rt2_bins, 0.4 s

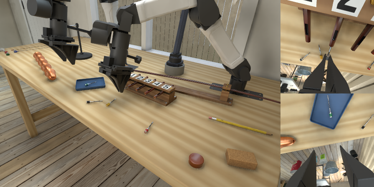R 398 -298 927, 24 -2 -97, 15 99 1, 60. L 374 -60 849, 32 -5 -95, 15 99 0, 7. Camera 830 306 1152, -74 -46 -48, -53 85 0

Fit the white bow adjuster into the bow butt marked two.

0 128 128 128 128 128 128 49 114 130 128 128 129 129 255
